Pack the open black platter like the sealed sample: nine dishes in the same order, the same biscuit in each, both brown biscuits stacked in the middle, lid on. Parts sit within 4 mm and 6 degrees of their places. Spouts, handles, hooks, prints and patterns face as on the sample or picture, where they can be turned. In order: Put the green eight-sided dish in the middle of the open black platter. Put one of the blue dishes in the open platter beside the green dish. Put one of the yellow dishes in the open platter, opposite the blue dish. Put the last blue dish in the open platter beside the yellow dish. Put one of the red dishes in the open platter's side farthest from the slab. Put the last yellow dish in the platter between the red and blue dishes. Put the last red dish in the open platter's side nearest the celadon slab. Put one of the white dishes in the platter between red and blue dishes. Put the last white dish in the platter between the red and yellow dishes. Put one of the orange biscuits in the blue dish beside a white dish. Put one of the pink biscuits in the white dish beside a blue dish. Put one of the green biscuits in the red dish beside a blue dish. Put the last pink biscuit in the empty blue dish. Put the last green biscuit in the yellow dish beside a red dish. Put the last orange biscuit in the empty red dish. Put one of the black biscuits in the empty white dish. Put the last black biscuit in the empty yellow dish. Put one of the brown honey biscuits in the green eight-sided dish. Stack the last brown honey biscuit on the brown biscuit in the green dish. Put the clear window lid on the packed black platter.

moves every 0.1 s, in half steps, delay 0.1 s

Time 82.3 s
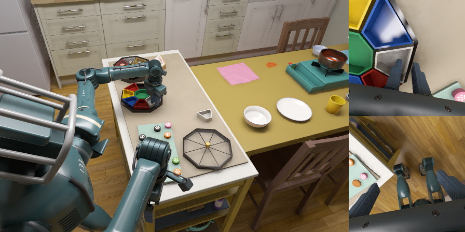C544 R497671342501600500482500402110e472630273 L488722502500600500574500433020e415675483

hold
L500490500
L500478500
L500468500
L503462499
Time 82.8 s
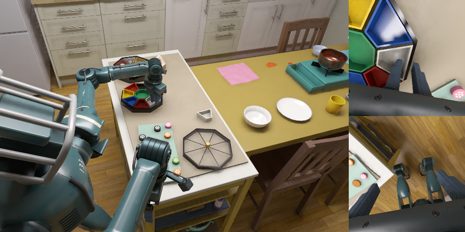C544 R497671342501600500482500402110e472630273 L488718502500600500574500433020e416674483

L508466497500502500500
L520478496500504500500
L548490493500510500500
L577498489500514500500
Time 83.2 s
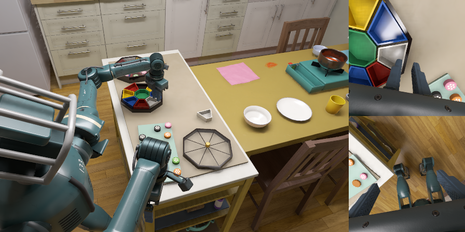C544 R497671342501600500482500402110e472630273 L491713502501600500573500431020e418674484

L602500484500520500500
L615502482500522500500
L619502482500524500500
L619504482500524500500
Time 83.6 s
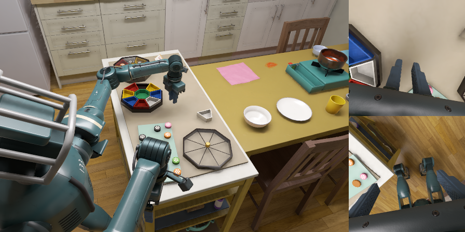C544 R497671342501600500482500402110e472630273 L517713498500600499560499420020e445673484

L619508482502524501500
Re500500500 L615512482503522499500e616496456
L602514484501520498500
L585512491501516498500
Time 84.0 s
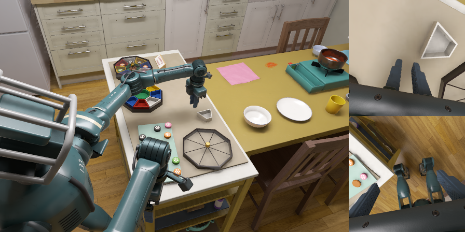C544 R498671342501600500482500402110e472629273 L539715494500600500547500412020e464673478

L559512494501512498500
L536508496501508498500
L513502500
hold
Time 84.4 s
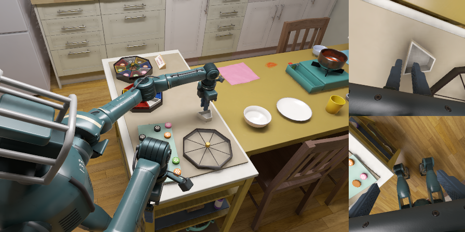C544 R497671342501600500482500402110e472629273 L550717493500600499540500408020e480672468

hold
hold
L502508501
L502518501
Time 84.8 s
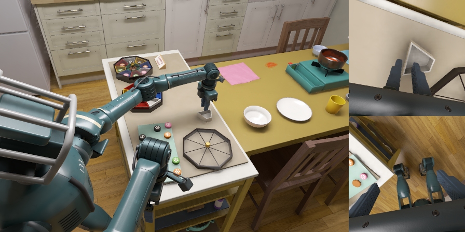C544 R497671342501600500482500402110e472629273 L550717493500600500540500408020e480672469

L502524501
L499524502
L500520500
L500516500
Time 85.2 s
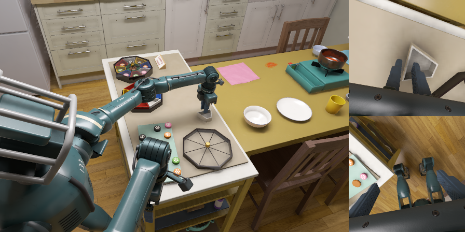C544 R497671342501600500482500402110e472630273 L550722493500600500540500408020e479674469

hold
L500502500
L500500500500500500480
hold
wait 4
